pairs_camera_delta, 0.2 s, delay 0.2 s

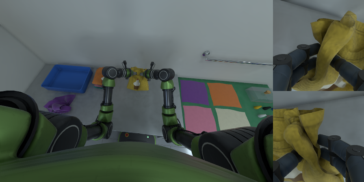R 76 -124 754, -12 -10 99, 98 12 13, 6, tips 0 -18 146, 12 5 147, -12 6 148. L -46 -132 758, 18 -9 98, 98 -6 -19, 5, tips 0 18 145, 12 -4 147, -12 -4 146. Base. Head 5 62. Camera 784, 0 -47 -88

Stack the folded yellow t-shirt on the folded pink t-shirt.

R: position x=-68 y=-2 z=-43 rotation rx=+4.2 ry=+0.3 rz=+0.3 grip=-6 thumb thumb_x=+0 thumb_y=+22 thumb_z=-10 index index_x=+0 index_y=-16 index_z=-9 middle middle_x=+0 middle_y=-18 middle_z=-9 | L: position x=-67 y=-3 z=-42 rotation rx=+3.9 ry=-0.1 rz=-1.1 grip=-5 thumb thumb_x=+0 thumb_y=-21 thumb_z=-9 index index_x=+0 index_y=+18 index_z=-9 middle middle_x=+0 middle_y=+15 middle_z=-7 | base forward=+0 left=+0 turn_left=+0.0
